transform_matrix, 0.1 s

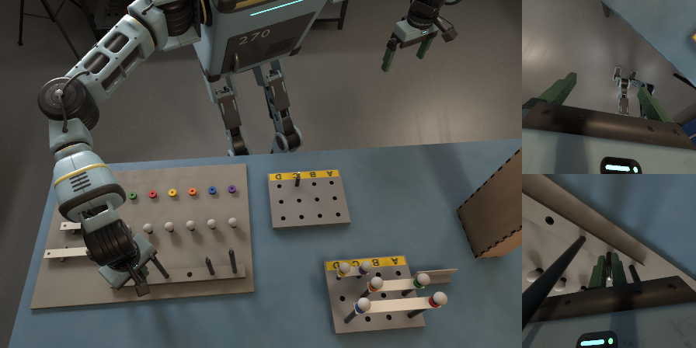R 526 -551 55, -1 -1 -100, 41 -91 0, 11. L 332 300 229, 0 0 -100, 0 -100 0, 110. Base. Camera 881 -406 923, -47 23 -85, 44 90 0
right matrix: 0.913 0.407 -0.006 0.526 0.407 -0.913 -0.008 -0.551 -0.009 0.005 -1.000 0.055; gripper: 0.011
left matrix: 1.000 0.001 0.001 0.332 0.001 -1.000 -0.001 0.300 0.001 0.001 -1.000 0.229; gripper: 0.110
base: 0.000 0.000 0.000

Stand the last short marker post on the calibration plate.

right matrix: 0.914 0.406 -0.004 0.526 0.406 -0.914 -0.009 -0.551 -0.007 0.006 -1.000 0.090; gripper: 0.000
